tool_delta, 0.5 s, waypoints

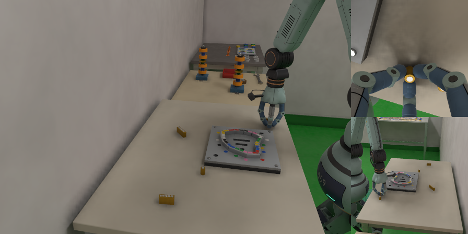R 362 463 998, 0 100 0, 32 0 95, 11, tips 0 -13 147, 12 7 147, -12 7 147. Base. Camera 484, 0 40 92, 100 0 0

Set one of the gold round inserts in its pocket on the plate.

R500500494500500500489t500509495i488493492m511494493 B500500500
